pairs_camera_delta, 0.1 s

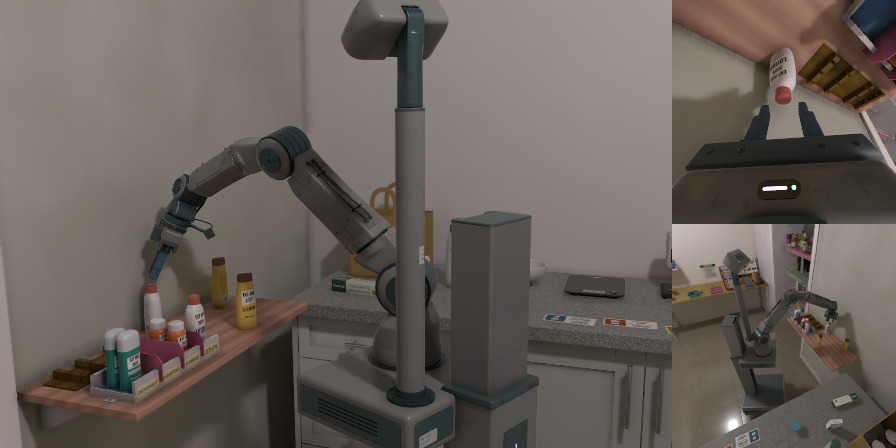R -453 121 1756, -41 91 5, 26 17 -95, 41. Base. Camera 1501, -2 -98 -17

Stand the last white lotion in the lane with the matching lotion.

position x=-2 y=+5 z=+0 rotation rx=+0.0 ry=-0.1 rz=+0.0 | base forward=+0 left=+0 turn_left=+0.0
